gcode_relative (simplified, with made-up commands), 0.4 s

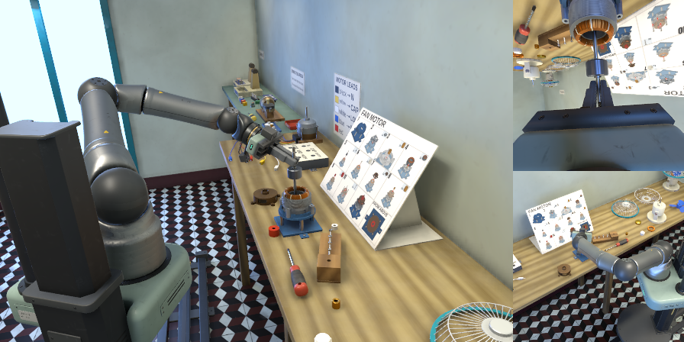R 431 -276 198, -23 -87 -43, 97 -26 0, 7. Base. Camera -613 -518 610, 88 29 -38, 29 -95 -7

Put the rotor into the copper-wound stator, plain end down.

G91 G1 X-0.9 Y-3.2 Z-9.9 A0.0 B0.0 C0.0 S0.3
